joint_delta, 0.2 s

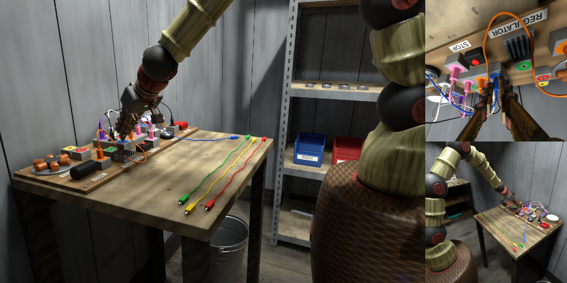R joints -16 20 17 100 -80 25 106, 752 94 79, 65 -24 -72, 34 94 -1, 11. Torso joints 84. Base. Camera 191 737 310, 37 -87 -31, -92 -39 0

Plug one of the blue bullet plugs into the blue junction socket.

R500502510495486499516489 B500500500
